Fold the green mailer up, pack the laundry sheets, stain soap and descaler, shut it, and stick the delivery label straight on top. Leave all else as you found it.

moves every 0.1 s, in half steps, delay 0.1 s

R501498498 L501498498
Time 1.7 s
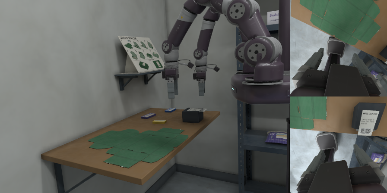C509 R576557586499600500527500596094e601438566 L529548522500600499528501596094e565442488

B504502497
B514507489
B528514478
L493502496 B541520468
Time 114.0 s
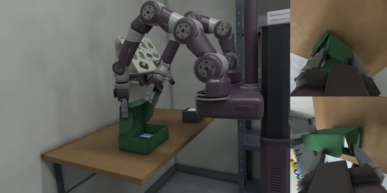C509 R499559550459583463529551581094e562457558 L471564526501597524501476597085e511457488

hold
R501502496 L503500499502502501500
R503510484506494500500 L505512491508506501500
R509522473513486500500 L510526484515512501500
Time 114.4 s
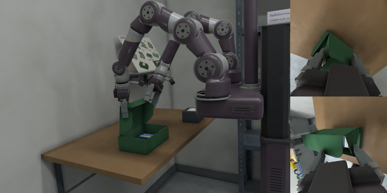C509 R499559550459583463528550582094e562457558 L471564526501597525502475597085e511457487

R521532469516480501500 L515540480519518500500
R531538470517478499500 L517548480520518498500e470528488
R537542477518478498500 L517550487518516498500e465534490
R536544480518480496500 L513550492517516499500
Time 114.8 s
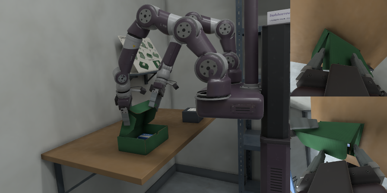C509 R503564545463587466518542589094e562458555 L474571523505593536512464593085e507461484

R532544486518486496500 L509548497515514499500
R527538488515494494500 L504542499513510498500
R530534487510514491500 L504532499
R530528485505536491500 L503522497
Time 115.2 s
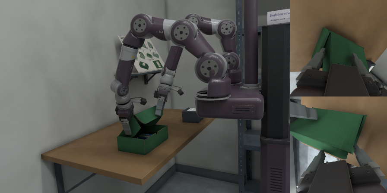C509 R510574541470592475511530595094e561461551 L475582522511588546520453586085e500469483

R530524487503548492500 L503514497
R528522492501548492500 L503510497
R518522504500532494500 L504506499497500501500
R508522515501514496500 L504506499496502501500
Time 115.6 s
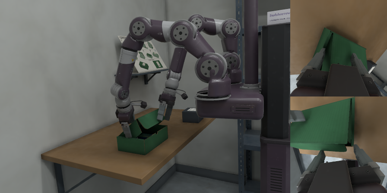C509 R515579539469594485541527587094e563463546 L476584521510588546520453586084e499472483

R500526519503504497500 L506508502493506502500
R497526514 L508508503489510503500
R498528506 L509512503484514503500
R504528501 L511514504481518506500
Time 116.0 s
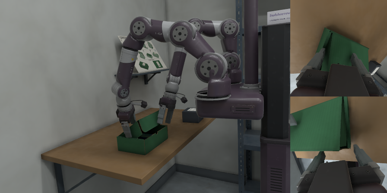C509 R515585542470595487544525586094e561467547 L476585521511591539525459588085e500471484

R507522498 L512514502478518509500
R512514496 L512514502473518510500
R518494491 L511512499466516514500
R524476491 L508508496460516518500
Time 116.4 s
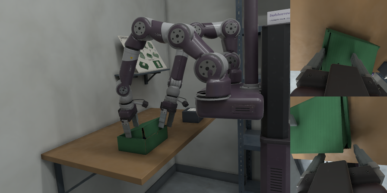C509 R516589541470595488544525586094e562472547 L478587521509597521537477590085e501471491

R526456498 L504506495464512520500
R525444508 L503508497467510516500
R525438521 L503508497474506514500
R523442531 L501508498479502512500
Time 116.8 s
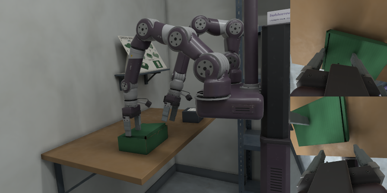C509 R521581542469594488544525586094e568465546 L478588521500600499545501589085e505471500

R523454537 L501506498484500509500
R525470540 L500498500489500507500
R526486541 L501466498
R526494536 L501434498500502500500
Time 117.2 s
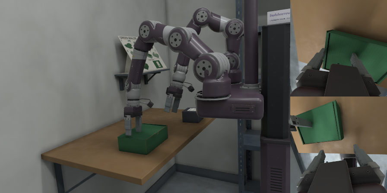C509 R526571550469594488544526586094e572455550 L478589520494599487545514588085e508472504

R518498523 L501440498
R510500508500500500500
L500494500
hold
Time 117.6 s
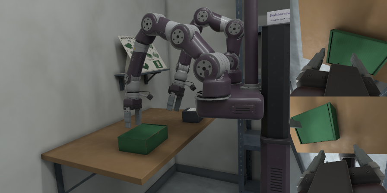C509 R529571555469594487544526586094e575455553 L478580520494599488546514588085e511465501

hold
hold
L503496497
hold
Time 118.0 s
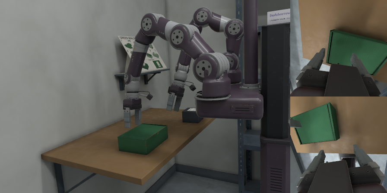C509 R529571555469594488544526586094e575455553 L478580520494599488546514588085e511465501

hold
hold
B496500495
B483500481
B467502463
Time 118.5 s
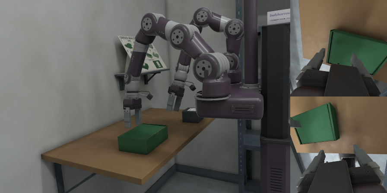C509 R529571555470594488545526586094e575455552 L478580521494599488546514588085e511465501

B454504449
B450504443
B454504448
B467503462
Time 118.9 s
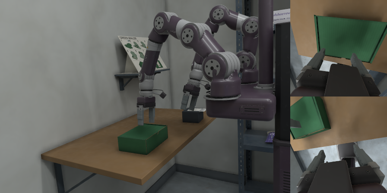C509 R553571553468594492555526579094e598455545 L498579526492599489557514581085e527465503

B483501481
hold
hold
hold
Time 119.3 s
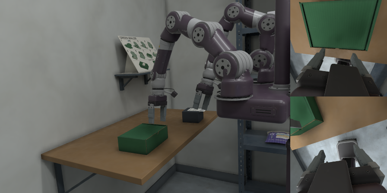C509 R564571551467594494561526575094e608455540 L507579528491599489563514576085e535466503

hold
R506496494
hold
hold
